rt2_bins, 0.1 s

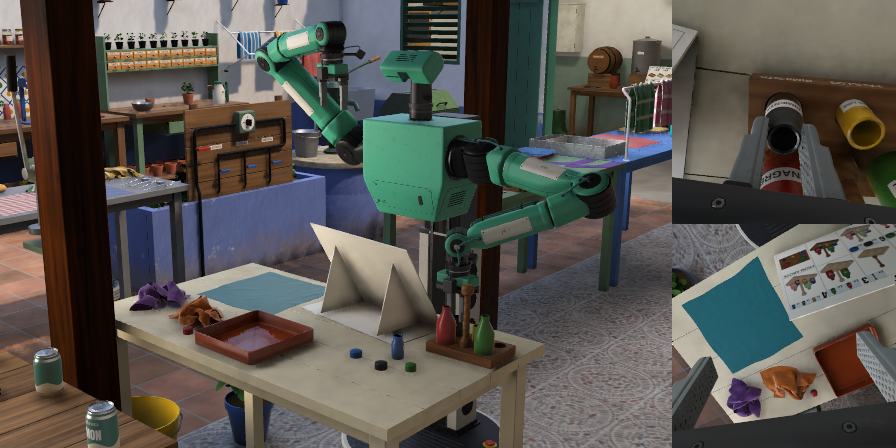R 304 -134 621, -4 0 -100, 30 96 -1, 110. L 341 359 80, -1 0 -100, 3 100 0, 24. Base. Camera 2198 1655 887, -71 -67 -24, -68 73 -1

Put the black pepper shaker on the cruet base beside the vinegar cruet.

0 128 128 128 128 128 128 0 128 128 126 128 128 128 255 128 128 128
